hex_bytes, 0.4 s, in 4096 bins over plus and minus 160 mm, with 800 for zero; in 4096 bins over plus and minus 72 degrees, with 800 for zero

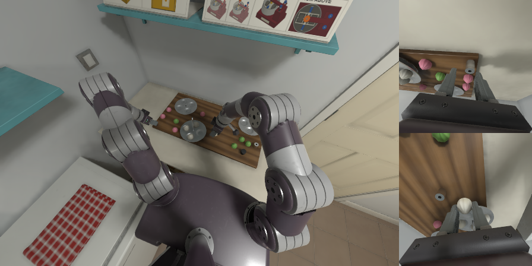R 84 653 425, -23 96 13, -46 1 -89, 33. L -300 680 523, 27 89 37, -83 2 56, 43. Base. Head 18 57. Camera 766, 0 84 54, 100 0 0

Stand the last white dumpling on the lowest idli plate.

4918269B3800800800A8B81F85D8128197C18578B6800800800800800
